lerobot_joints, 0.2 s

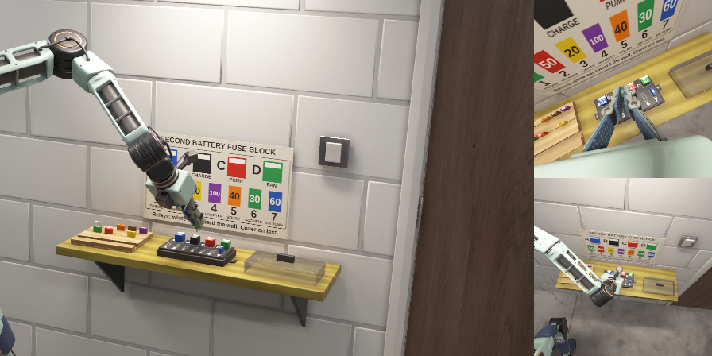R joints 38 71 -59 104 -60 -78 -125, 288 -560 840, 64 -29 -71, -42 -91 0, 5. Torso joints 352. Base. Camera -1355 -839 1355, 97 6 -23, 8 -100 6
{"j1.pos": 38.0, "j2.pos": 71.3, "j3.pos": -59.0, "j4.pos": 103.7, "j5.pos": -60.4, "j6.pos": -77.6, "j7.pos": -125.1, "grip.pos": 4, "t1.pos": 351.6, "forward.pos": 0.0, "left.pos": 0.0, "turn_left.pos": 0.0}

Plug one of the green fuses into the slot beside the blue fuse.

{"j1.pos": 45.5, "j2.pos": 74.5, "j3.pos": -59.3, "j4.pos": 92.6, "j5.pos": -65.3, "j6.pos": -82.7, "j7.pos": -126.5, "grip.pos": 0, "t1.pos": 351.6, "forward.pos": 0.0, "left.pos": 0.1, "turn_left.pos": 0.0}
